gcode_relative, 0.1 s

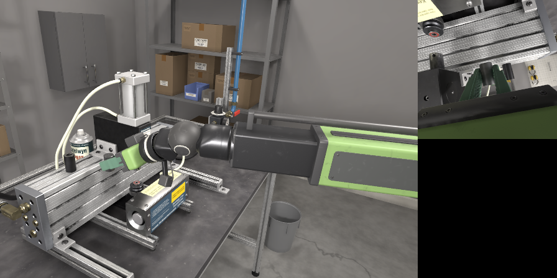R 900 196 216, 88 0 -48, 0 100 0, 25. Camera 392 679 574, 40 -83 -39, -89 -45 6

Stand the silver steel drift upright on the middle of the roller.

G91 G1 X-0.6 Y-3.5 Z-1.1 A0.0 B0.0 C0.0 S13.4
